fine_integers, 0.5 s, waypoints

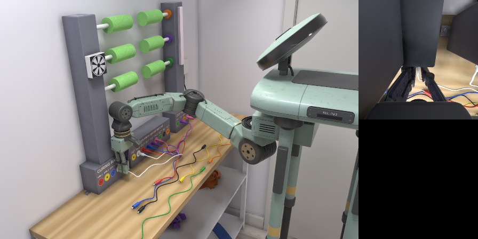R 694 248 61, 2 3 -100, 3 -100 -3, 11. Base. Camera -65 1091 753, 46 -79 -40, -87 -49 -3
69422,24794,6120,-31070,-424,-273,1117,0,0,0

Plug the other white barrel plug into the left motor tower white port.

70736,24737,6092,-31025,-391,-651,0,9,-1,-3
